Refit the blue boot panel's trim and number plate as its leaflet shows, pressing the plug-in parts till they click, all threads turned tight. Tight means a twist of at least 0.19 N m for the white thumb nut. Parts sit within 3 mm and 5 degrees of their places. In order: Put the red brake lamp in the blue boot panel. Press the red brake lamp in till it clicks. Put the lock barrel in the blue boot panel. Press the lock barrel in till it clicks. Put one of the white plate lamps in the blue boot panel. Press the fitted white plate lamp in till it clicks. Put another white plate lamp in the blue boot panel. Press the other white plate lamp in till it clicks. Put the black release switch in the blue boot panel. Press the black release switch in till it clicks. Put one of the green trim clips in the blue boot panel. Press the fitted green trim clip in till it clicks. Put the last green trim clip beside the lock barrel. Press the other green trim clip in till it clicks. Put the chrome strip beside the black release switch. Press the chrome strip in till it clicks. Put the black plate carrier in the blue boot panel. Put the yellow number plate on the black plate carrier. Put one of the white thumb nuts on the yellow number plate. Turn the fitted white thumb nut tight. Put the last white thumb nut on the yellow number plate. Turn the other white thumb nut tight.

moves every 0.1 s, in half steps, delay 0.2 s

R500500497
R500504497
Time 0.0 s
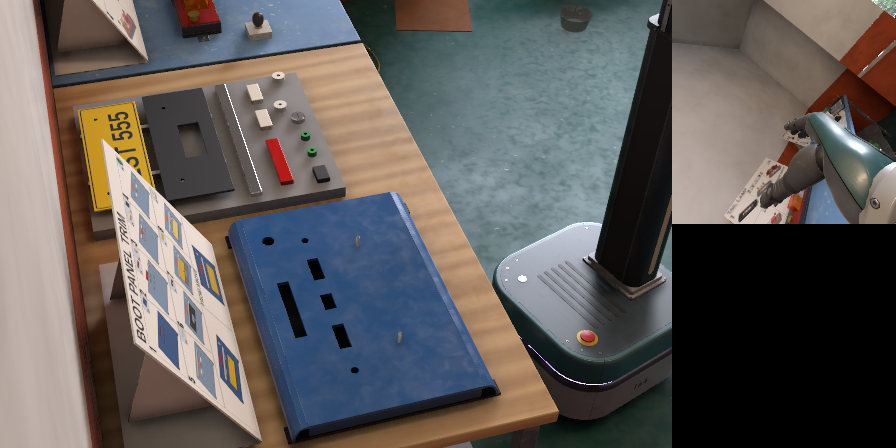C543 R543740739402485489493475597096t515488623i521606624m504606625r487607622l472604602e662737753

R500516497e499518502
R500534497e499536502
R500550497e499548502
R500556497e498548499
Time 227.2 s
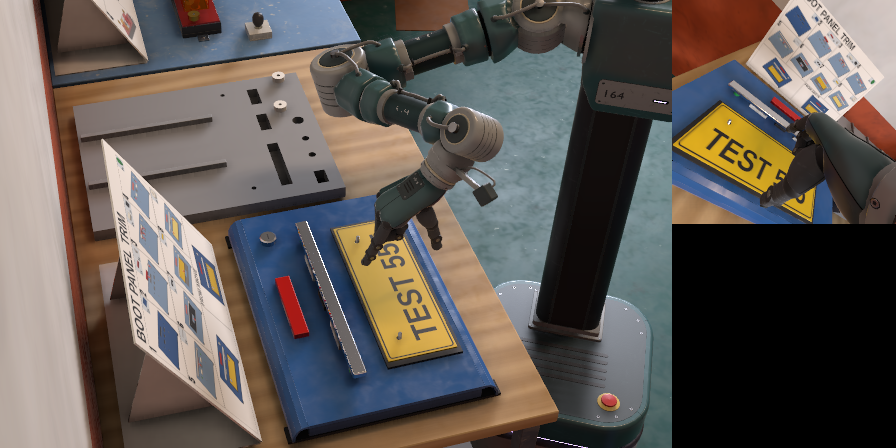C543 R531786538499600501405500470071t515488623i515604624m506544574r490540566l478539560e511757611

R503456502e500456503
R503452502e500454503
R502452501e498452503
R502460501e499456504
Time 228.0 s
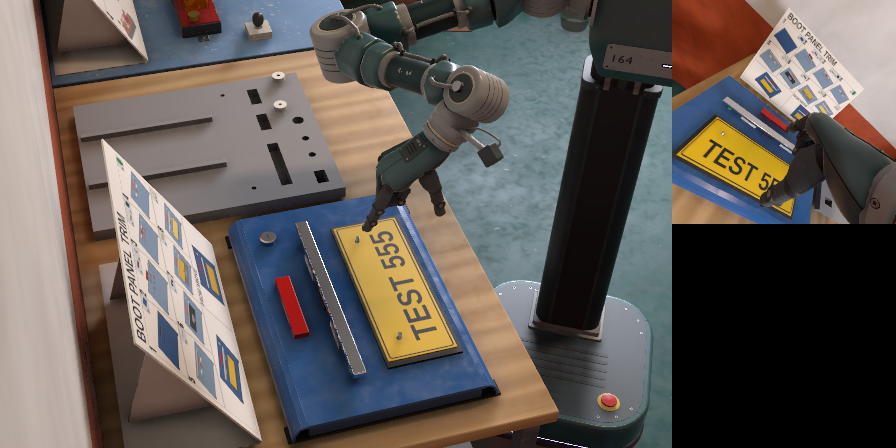C543 R531768538499600501405500470071t515488623i515604624m506544574r490540566l478539560e511739611

R502464501e500464503
R503460500e500462503
R503454500e500456503
R503456502e499452504
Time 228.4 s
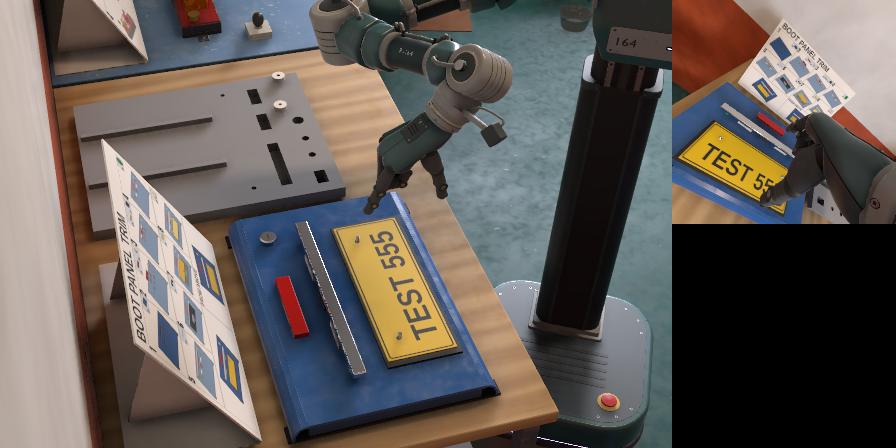C543 R531760538499600501405500470071t515488623i515604624m506544574r490540566l478539560e511731611

R503464502e498456506
R503476502e498464506
R502486501e501484506
Re499492504
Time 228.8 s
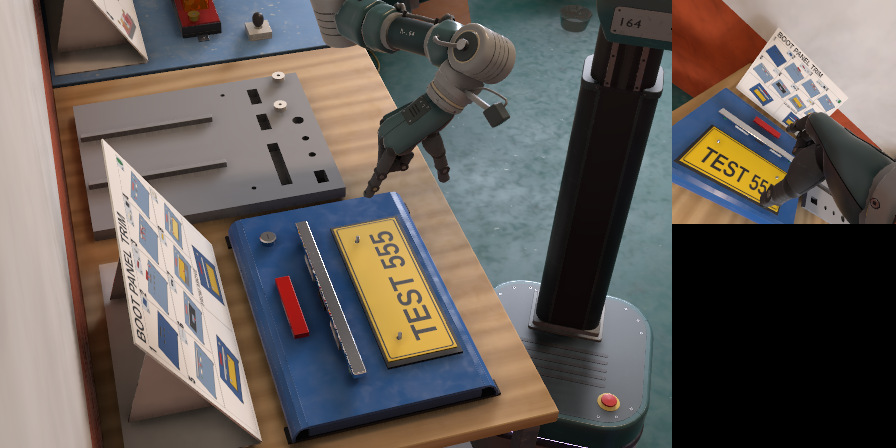C543 R532752538499600501405500470071t515488623i515604624m506544574r490540566l478539560e511723611

hold
hold
hold
hold
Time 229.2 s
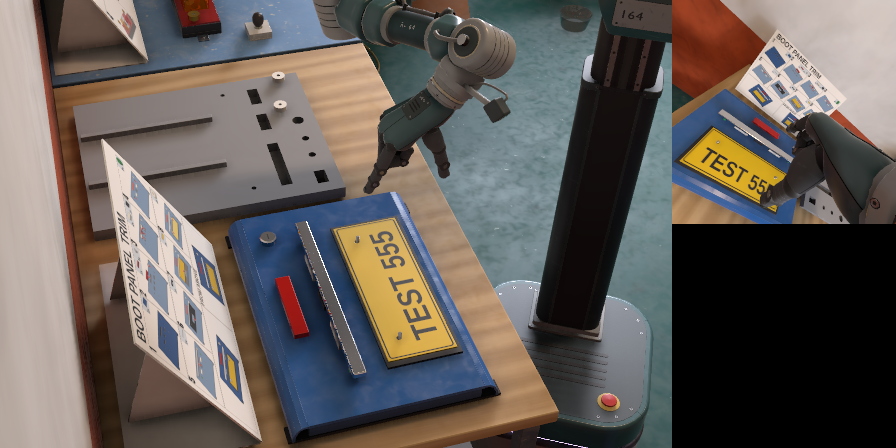C543 R531752538499600501405500470071t515488623i515604624m506544574r490540566l478539560e511722612

R497502515t500510502i500496501
R491508530t500515501i500490501
R483516552t500515498i500488500
R475520566t500512492
R466526581t500512484i499491490
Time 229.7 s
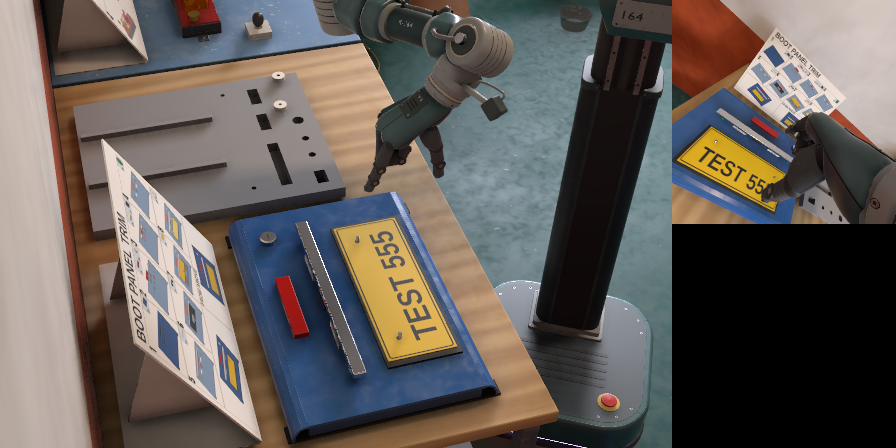C543 R530753540499600501405500470059t515497624i515598626m506544574r490540566l478539560e510721615

R463530592t500510486i500488483
R460532600t501510490i501489484
R459532601t500504496i501492491
R459534601500502500500t500503499i500497498
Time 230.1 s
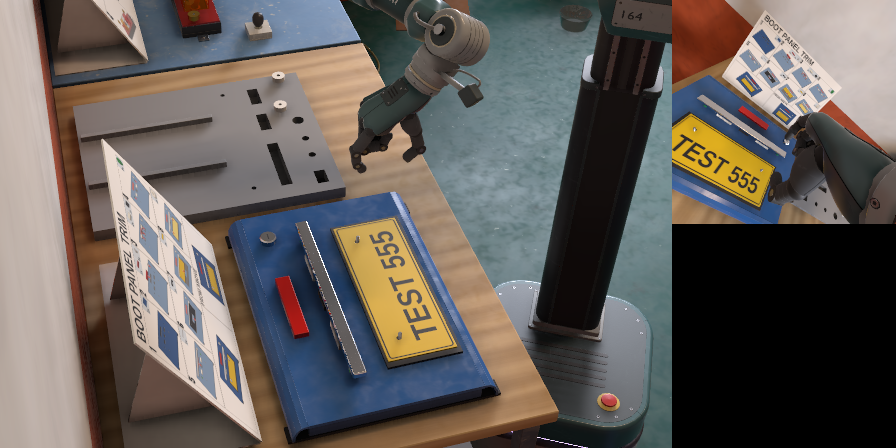C543 R524758556499600501405500470034t516514610i515582616m506544574r490540566l478539560e508709635

R459534601i500499500
R458534603t500504499i500497499m500500499r500500499l501500499e548390567
R458532603t500501500i500499500m500500501r500500499
R456534602t500502499i500497499m500500499
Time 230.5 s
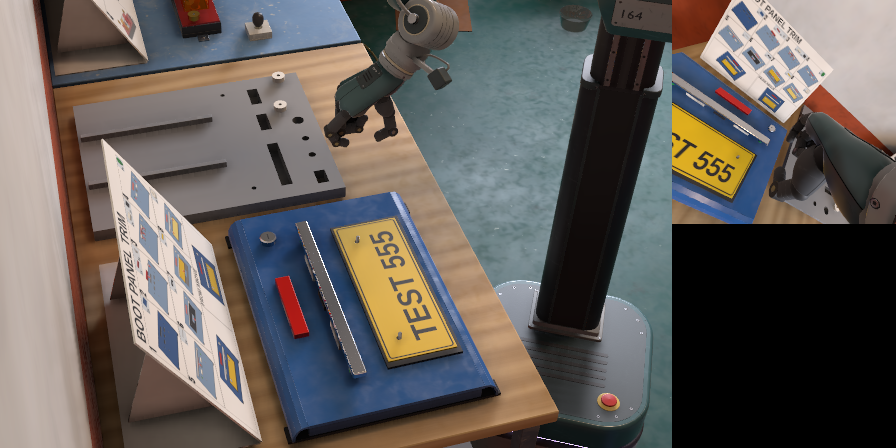C543 R514766579499600501404500471025t516519607i516575608m506544574r490540566l478539560e515678657

R456534602t501505499i501494499m500500497r500500498l500500498
R456534602500502500500t500499500i500500501m500500501r500500501l500500501
R459534601m500500501r500500501
R457534600t500497501i499504501m500500502
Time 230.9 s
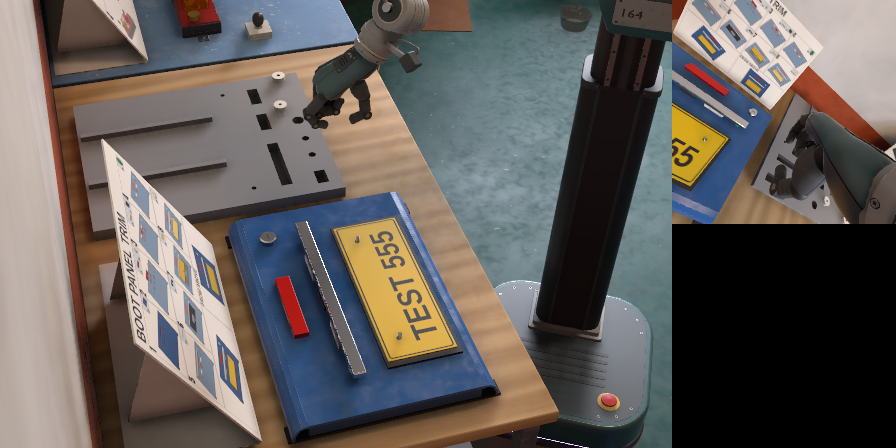C543 R506772597500600501404500471020t516522606i517571607m506544573r490540565l479539559e522667664

R457534600
R457534600
R457534600
R457534600500502500500
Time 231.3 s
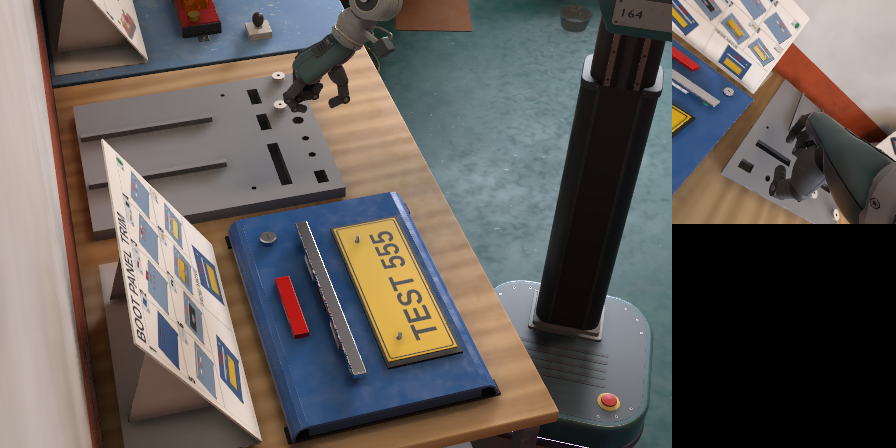C543 R498779618500600500404500472023t516520606i516573608m506544574r490540566l479539560e529663670

R456534602
R456534599
R457534597
R460542590
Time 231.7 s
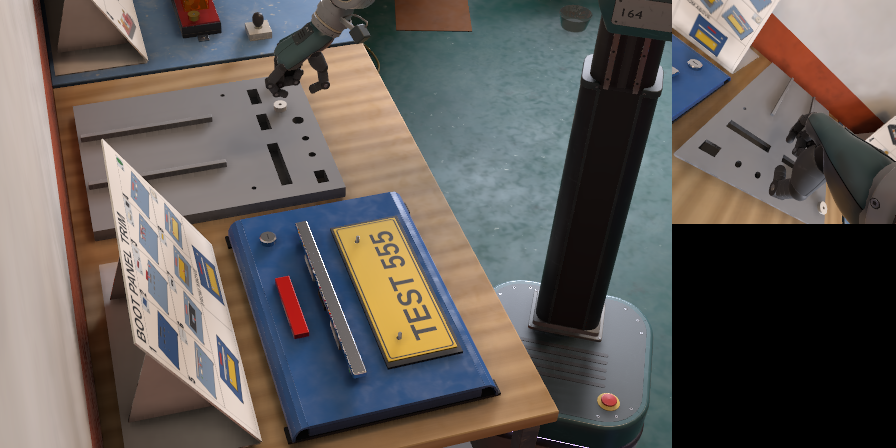C543 R488787641501600500404500473023t516520607i516574608m506544574r490540566l479539560e535668681

R465552579
R476558554
R484556533
R493544513
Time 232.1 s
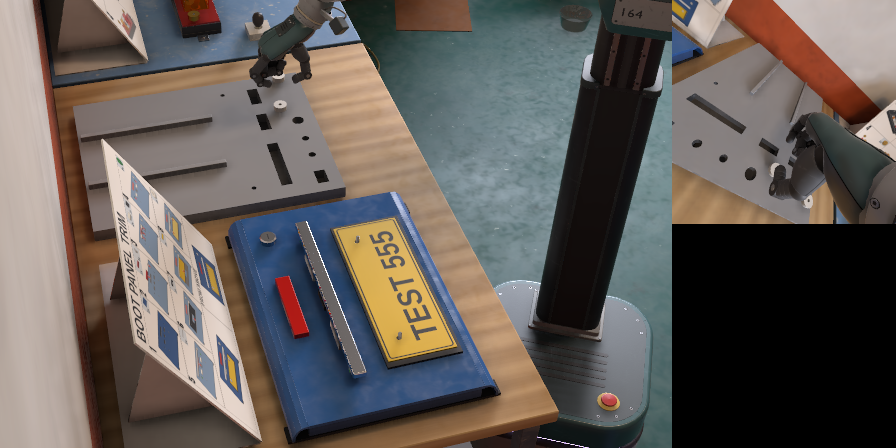C543 R481795657501600500404501473023t516520607i516574608m506544574r490540566l479539560e539677688

R499530502
R502514497
hold
hold
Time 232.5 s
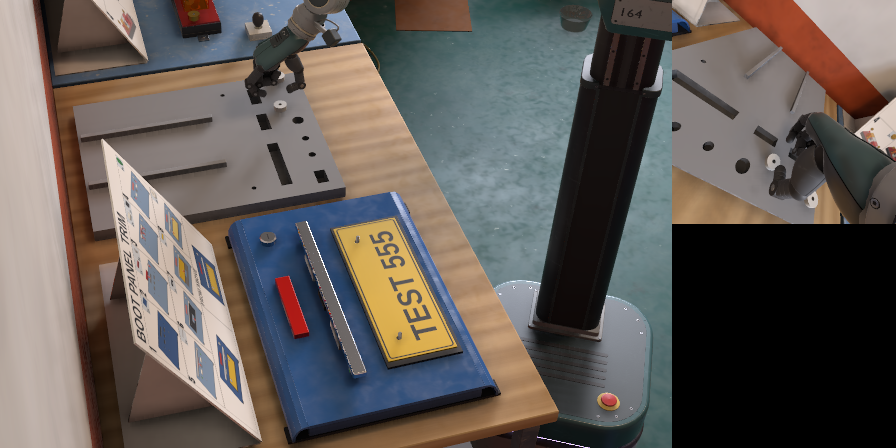C543 R479806662501600500404501473023t516520607i516574608m506544574r490540566l479539560e539687691

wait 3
R501500496
hold
hold
R501498498
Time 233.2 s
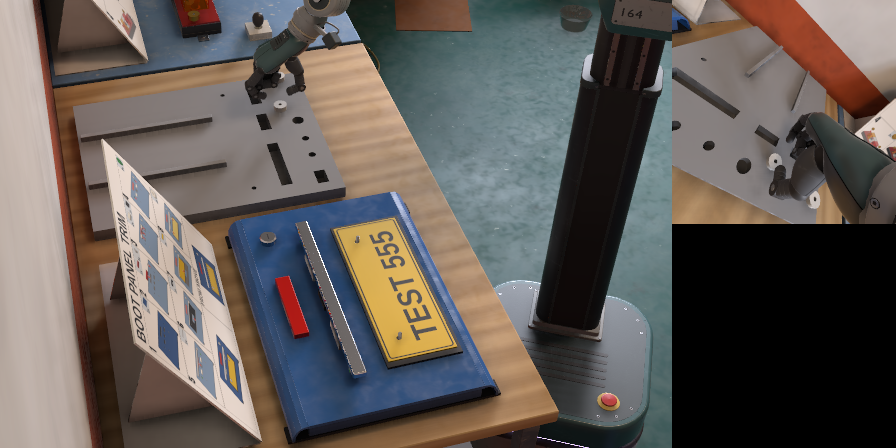C543 R479806662501600500404501473023t516520607i516574608m506544574r490540566l479539560e538687691

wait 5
R506506502499500502500
R511514505
R511522505
R509526501502502501500
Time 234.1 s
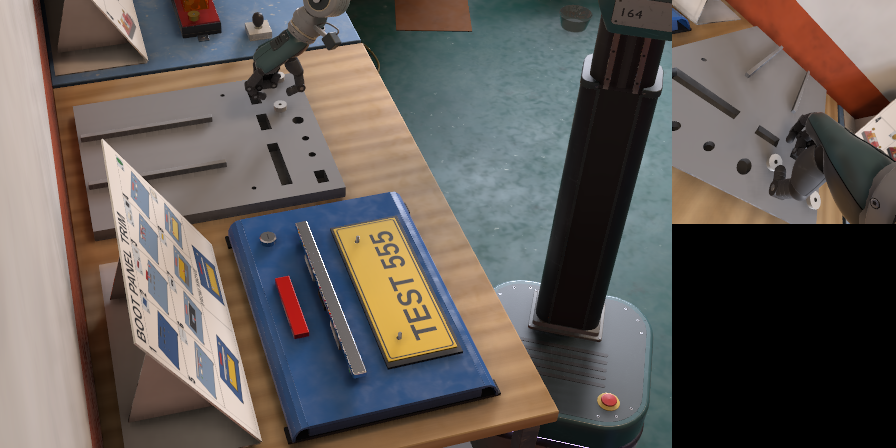C543 R480807662500600500404500473023t516520607i516574608m506544574r490540566l479539560e540689693

R504526498
R502520497
R501510498
R501502498
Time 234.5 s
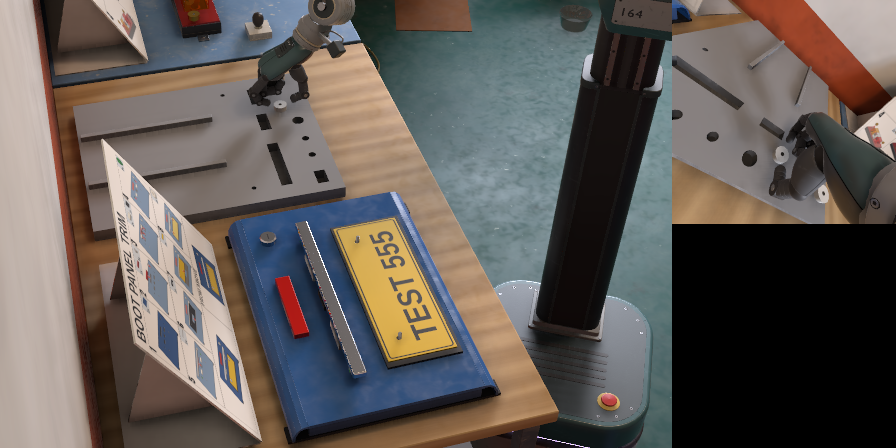C543 R481812663500600500404500474023t516520607i516574608m506544574r490540566l479539560e540694693

hold
hold
Rt500503500i500497500
Rt501505500i501495500
Ri501495500
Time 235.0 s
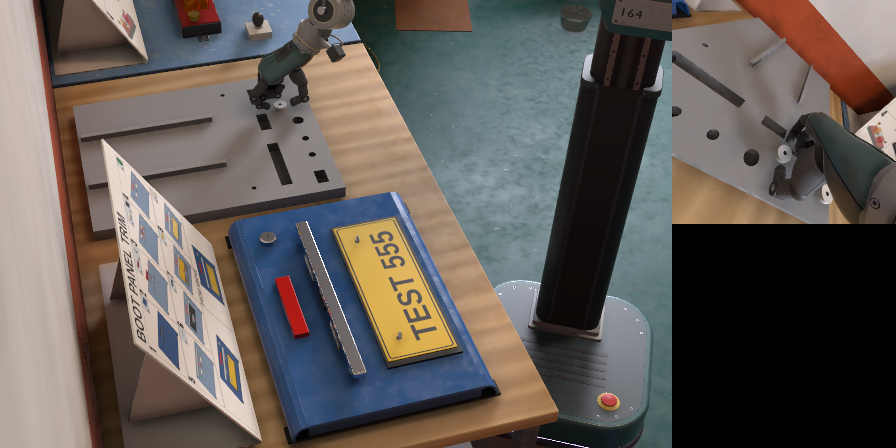C543 R481813663500600500404500474023t516520607i516574608m506544574r490540566l479539560e540694693

Ri501495500
Rt500502500i500495500
Ri500495500
Rt500502500i500495500
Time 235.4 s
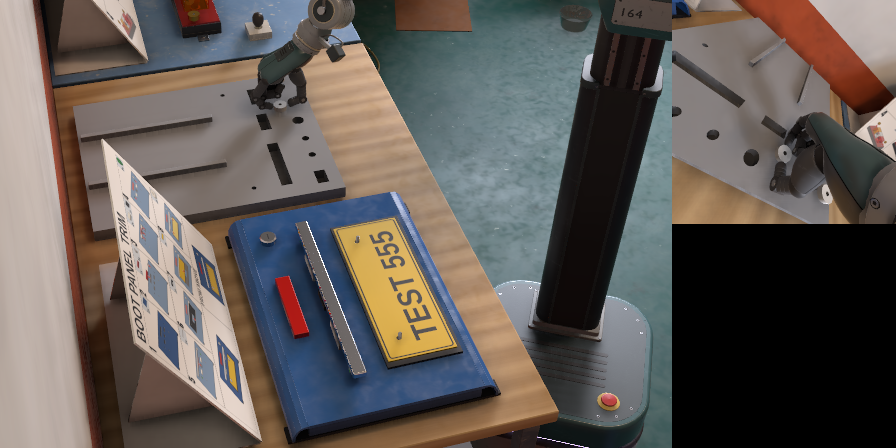C543 R481813663500600500404500474015t517525607i518567608m506544574r490540566l479539560e540694693

Rt501503500i501495500
Rt500500499i500499499
Rt500502499i501497498m500500499r500500499l500500499
Rt500504498i501495497m500500497r500500497l500500497
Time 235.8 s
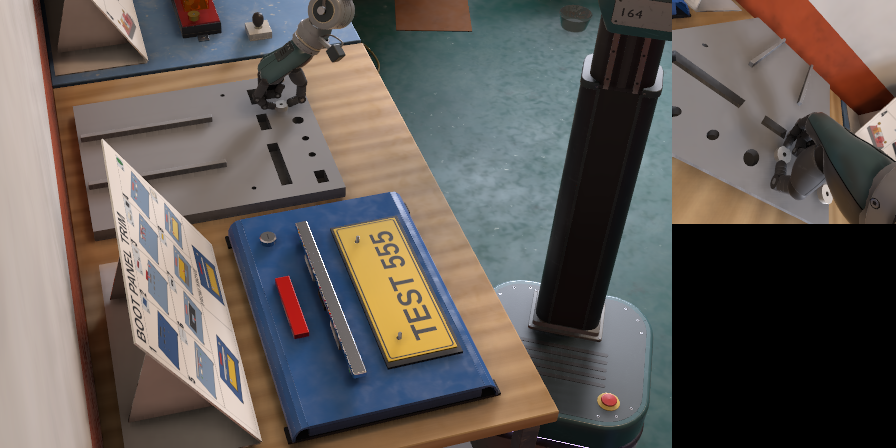C543 R481813663500600500404500474011t517527607i518563608m506543574r490540566l479539560e540694693

Rt500505498l501500497
Rt500505498i501494498m500500497r500500497
Rm500500497r500500497l501501498
Rm500500497l500500498
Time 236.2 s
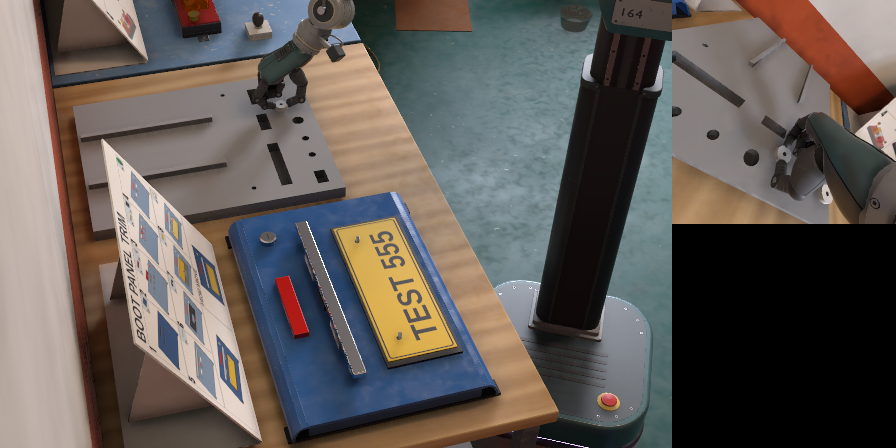C543 R481813663500600500404500474010t518528607i518563608m506544572r490540563l479539557e540694693

Rm500500497r500500497l500500498
Rm500500497r500500497l500500498
hold
R501494498m500500497r500501498l500501498
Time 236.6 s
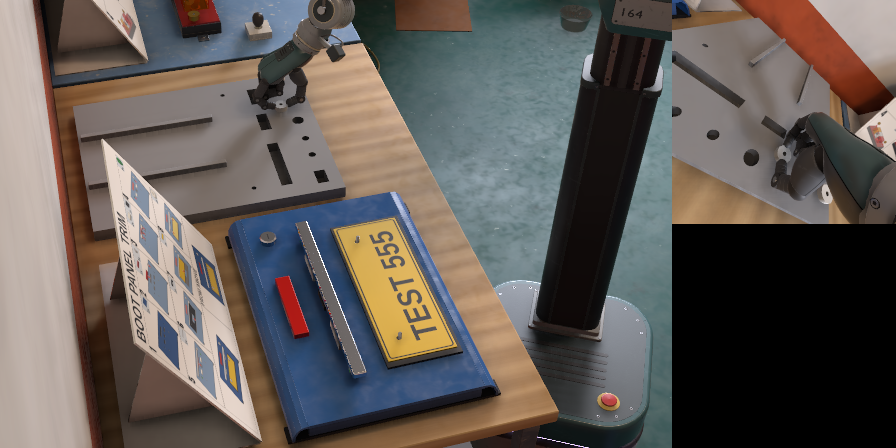C543 R481813663500600500404500474010t517529607i518563608m506544567r490540560l479540554e540694693

R502484497
R502468497
R505450494m500501498r500501499l500501498
R508438481e493438483
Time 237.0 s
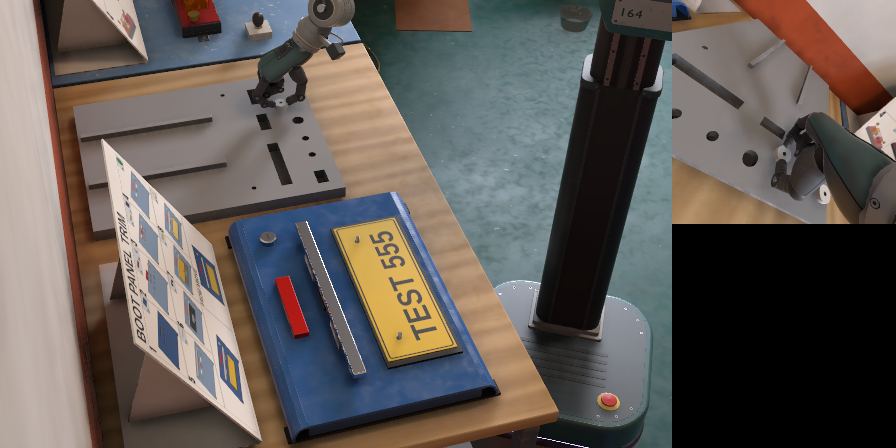C543 R481811662500600500404500474010t517529607i518563608m506544565r490541558l478541553e540693693

R516432457
R524444429r499501499
R532468407498500499500
R537488394498498499500
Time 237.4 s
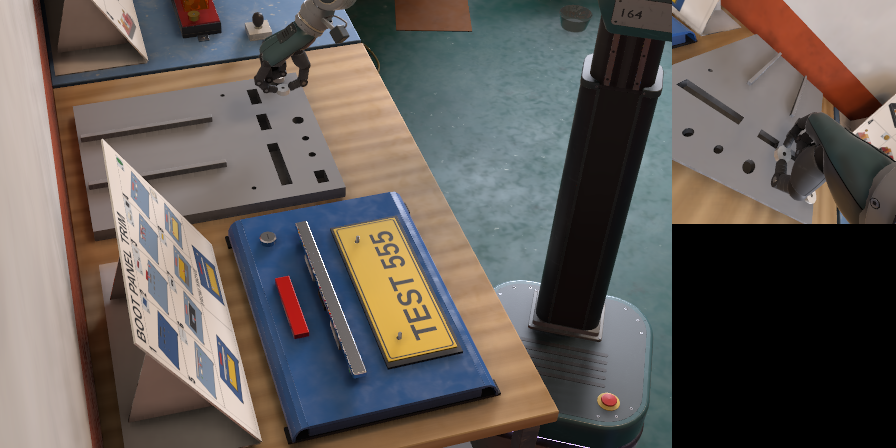C543 R483797655499600500404499474010t517529607i518563608m506545563r490542557l478542551e538678688

R538498392498494499500
R540500390500488500500
R540500390500484500500
R540500390500480500500
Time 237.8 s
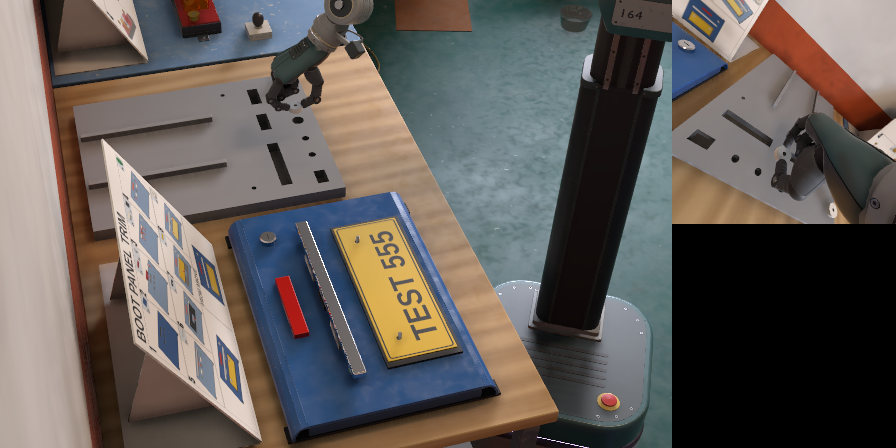C543 R489796637500600500404500471010t517529607i518563608m506545563r490542556l478542551e532676682

R540500390500476500500
R538500392500474500500
R538498392500472500500
R538498392500470500500
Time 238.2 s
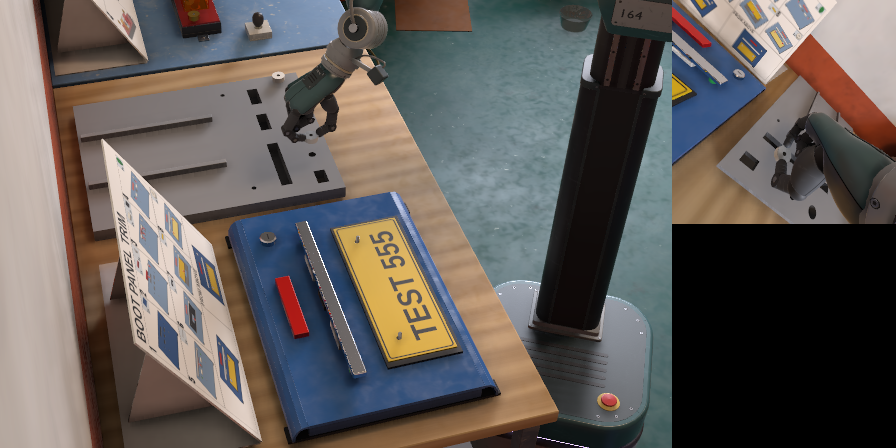C543 R497796615500600500410500457010t517529607i518563608m506545563r490542556l478542551e524679673

R538498392500468500500
R538500392498468499500
R538498392498468499500
R538498392499468502500
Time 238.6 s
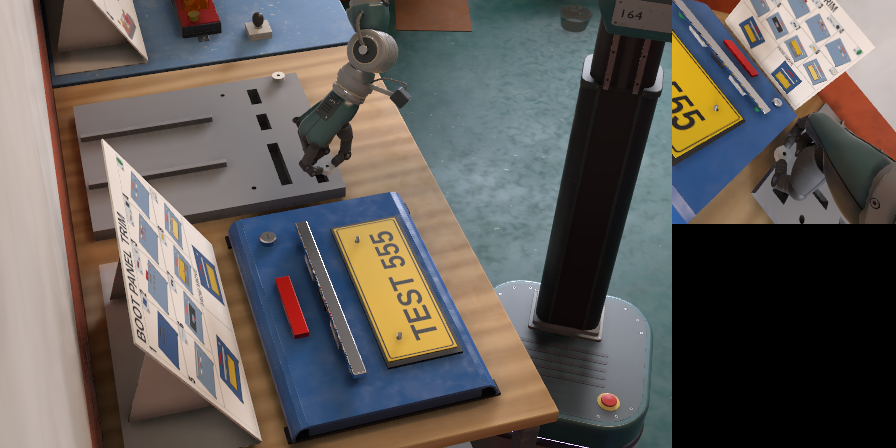C543 R504796590500600500422500437010t517529607i518563608m506545563r490542556l478542551e515687662

R538498392499468502500
R538498392500470500500
R538498392500470500500
R540498393500472500500
